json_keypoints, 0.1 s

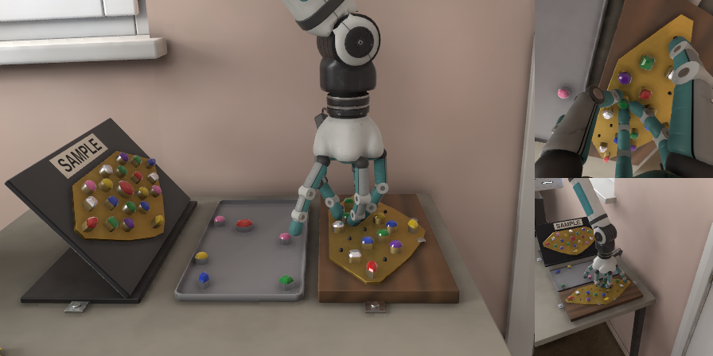R 653 210 779, 0 0 -100, 83 -56 0, 17, tips 0 -16 147, 90 -29 145, 10 13 146, -10 14 147, -92 -30 143. Base. Camera 598 -587 1100, -8 95 -31, 100 6 -5
{"arm": {"points": [653.0, 210.3, 898.6, 637.2, 220.3, 778.7, 667.9, 199.7, 778.6], "thumb": [0.0, -15.8, 147.2], "index": [90.1, -28.8, 144.8], "middle": [9.7, 13.5, 146.3], "ring": [-9.7, 13.8, 147.0], "little": [-92.3, -30.4, 143.5]}, "base": [0.0, 0.0, 0.000]}

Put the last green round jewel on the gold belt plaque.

{"arm": {"points": [652.9, 210.2, 898.9, 635.4, 221.6, 778.9, 669.8, 198.3, 778.9], "thumb": [0.0, -18.4, 147.1], "index": [93.1, -29.7, 143.3], "middle": [11.0, 14.5, 146.4], "ring": [-11.4, 15.7, 147.0], "little": [-94.9, -31.1, 142.4]}, "base": [0.1, 0.0, 0.000]}
